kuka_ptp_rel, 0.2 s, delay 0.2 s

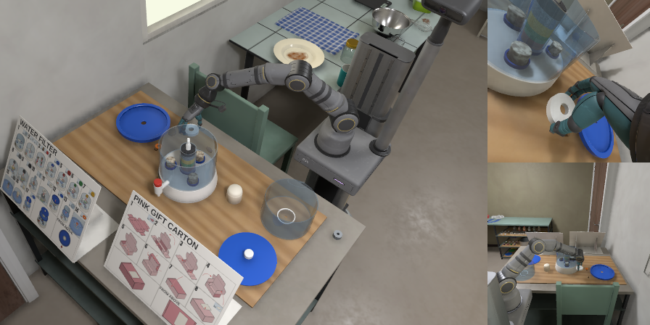R joints 49 45 -16 75 54 42 -73, 409 -452 105, -1 0 -100, 94 -34 0, 54, tips 12 4 105, 20 70 106, 6 71 105. Torso joints 487. Base. Camera 1317 350 1317, -57 -34 -75, -61 78 11

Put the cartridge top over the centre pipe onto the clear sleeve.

PTP_REL {A1 -2.34, A2 -1.97, A3 -1.58, A4 -3.80, A5 -3.30, A6 3.96, A7 6.09}
GRIP(39.9)
